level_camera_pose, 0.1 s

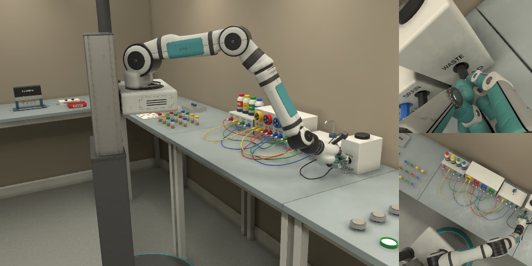R 534 523 1413, 77 49 40, -44 87 -22, 17, tips 0 30 93, 9 2 146, -2 -7 133, 7 -11 111, -10 3 146. Base. Camera 578, -1 27 96, 100 3 0
R634631603577549540456587478017t500500500i500500500m500500500r500500500l500500500 B500500500

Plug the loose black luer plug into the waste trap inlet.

R633631603574555538450583475019t500498505i496499499r503497492l502500500
